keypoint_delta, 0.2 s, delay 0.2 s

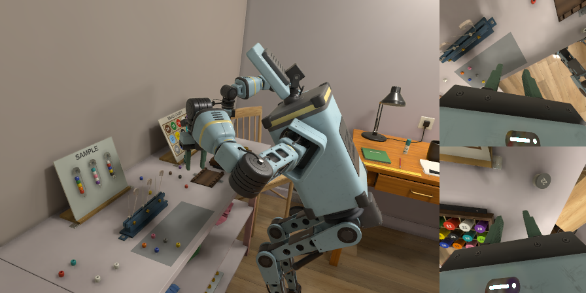R 79 581 1678, 0 100 0, 4 0 100, 42. L -45 497 1020, 0 100 0, 92 0 39, 42. Base. Camera 677, 3 38 93, 100 -8 0

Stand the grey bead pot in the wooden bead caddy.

R461514570485500504511500500 L500500500 B500500500
